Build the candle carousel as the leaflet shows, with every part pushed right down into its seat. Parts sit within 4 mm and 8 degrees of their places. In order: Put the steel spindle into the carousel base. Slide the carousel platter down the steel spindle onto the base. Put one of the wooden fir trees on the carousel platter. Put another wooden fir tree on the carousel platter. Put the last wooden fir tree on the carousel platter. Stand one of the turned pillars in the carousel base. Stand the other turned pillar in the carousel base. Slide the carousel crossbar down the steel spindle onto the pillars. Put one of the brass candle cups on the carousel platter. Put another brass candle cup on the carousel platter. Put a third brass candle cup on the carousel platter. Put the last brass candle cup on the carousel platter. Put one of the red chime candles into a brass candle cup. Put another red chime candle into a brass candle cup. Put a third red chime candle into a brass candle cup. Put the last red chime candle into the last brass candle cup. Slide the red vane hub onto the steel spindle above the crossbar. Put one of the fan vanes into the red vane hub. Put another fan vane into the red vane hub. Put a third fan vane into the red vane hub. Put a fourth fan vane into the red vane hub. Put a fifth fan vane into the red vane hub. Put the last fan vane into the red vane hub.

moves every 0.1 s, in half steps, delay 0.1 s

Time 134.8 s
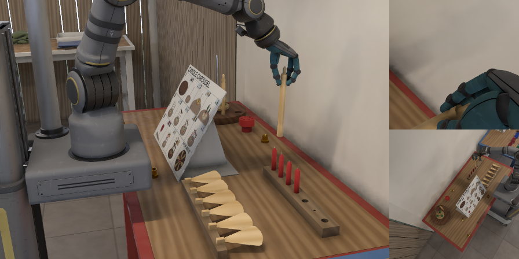C519 R556566531500600500597500524008t513529605i521549606m505551605e461502491

hold
hold
B500502500
B500507500
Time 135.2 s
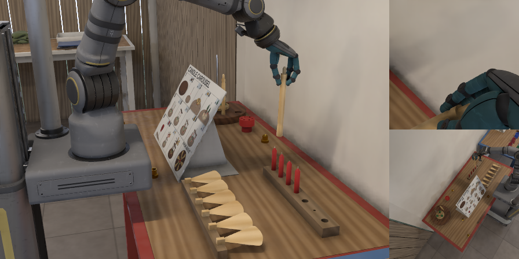C519 R556566531500600500597500524008t512530605i521549606m505551605e461502492

B500515500
B500523500
B500531501
B500539501
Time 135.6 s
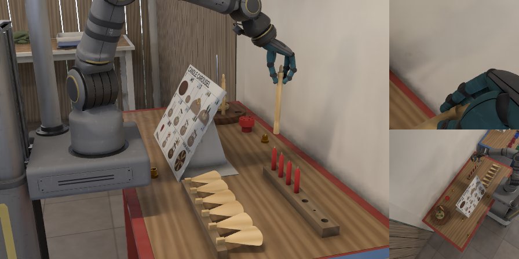C519 R554566540500600500597500524008t512530605i521549606m505551605e459502500

B500546501
B500552500
B500557501
B500563501
